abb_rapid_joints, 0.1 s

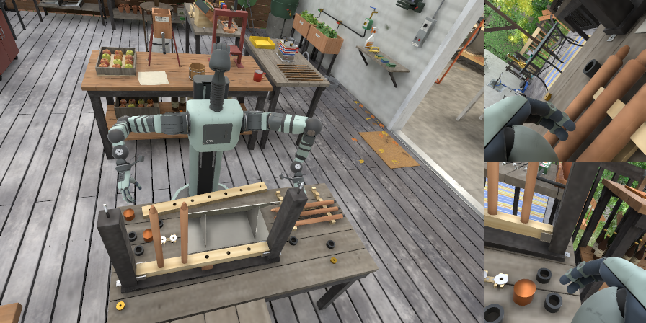R joints 123 135 76 137 68 4 -54, 301 -400 821, 20 44 -87, 91 -42 0, 65, tips 13 0 104, 20 78 105, 5 78 105, -8 34 55. L joints 121 49 -36 117 -59 28 -74, 385 427 701, 24 0 -97, -97 0 -24, 36, tips 12 -15 104, 20 -64 105, 5 -64 105, -8 -34 56. Torso joints 610. Base. Camera 1131 -265 1814, -67 29 -68, 26 95 15
T_ROB_R: MoveAbsJ [123.0,135.4,76.4,136.9,67.9,3.8,-54.3], vmax, fine, tool0;
T_ROB_R: g_MoveTo 65.1;
T_ROB_R: Set_thumb [12.8,0.4,104.4];
T_ROB_R: Set_index [20.1,78.4,105.4];
T_ROB_R: Set_middle [4.8,77.9,105.3];
T_ROB_R: Set_ring [-8.2,33.8,55.0];
T_ROB_L: MoveAbsJ [121.1,49.4,-35.5,116.5,-59.3,28.4,-74.2], vmax, fine, tool0;
T_ROB_L: g_MoveTo 35.9;
T_ROB_L: Set_thumb [12.4,-15.3,104.1];
T_ROB_L: Set_index [20.2,-64.0,105.3];
T_ROB_L: Set_middle [5.2,-63.7,105.3];
T_ROB_L: Set_ring [-8.0,-33.7,55.6];
Set_torso [610.3];
Set_base [0.0,0.0,0.0];

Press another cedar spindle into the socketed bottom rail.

T_ROB_R: g_MoveTo 65.6;
T_ROB_R: Set_thumb [12.9,0.7,104.4];
T_ROB_R: Set_index [20.0,78.7,105.4];
T_ROB_R: Set_middle [4.8,78.1,105.3];
T_ROB_R: Set_ring [-8.2,33.8,55.1];
T_ROB_L: MoveAbsJ [118.2,50.9,-32.7,114.5,-58.8,28.6,-74.5], vmax, fine, tool0;
T_ROB_L: g_MoveTo 36.2;
T_ROB_L: Set_thumb [13.1,-14.5,104.1];
T_ROB_L: Set_index [20.3,-64.3,104.6];
T_ROB_L: Set_middle [5.3,-63.6,105.3];
T_ROB_L: Set_ring [-8.0,-33.7,55.7];
